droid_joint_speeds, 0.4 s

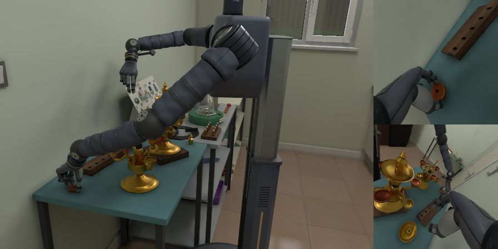R joints 80 74 -89 96 122 -69 -75, 461 -339 311, 0 0 -100, 5 100 0, 37, tips 15 21 124, 24 73 125, 6 73 125, -10 40 66, -21 39 60. L joints 46 12 -65 40 69 -31 -28, 631 81 15, 1 0 -100, -73 68 0, 39, tips 15 -19 124, 24 -74 125, 6 -73 125, -10 -41 61, -21 -40 55. Torso joints 850. Base. Camera 223 1152 656, -2 -94 -33, -100 1 3

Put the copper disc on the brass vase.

[0.00, 0.01, 0.00, 0.01, 0.00, 0.00, 0.00, 0.61, 0.000, 0.000, 0.000, 0.000, 0.000, 0.000, 0.000, 0.000, 0.000, 0.000, 0.000, 0.000, 0.000, 0.000, 0.000, 0.02, 0.15, -0.04, 0.34, -0.21, -0.11, 0.35, 0.75, 0.000, 0.000, 0.000, 0.000, 0.000, 0.000, 0.000, 0.000, 0.000, 0.000, -0.002, -0.007, -0.001, -0.003, -0.005, 0.000, 0.000, 0.000, 0.000]
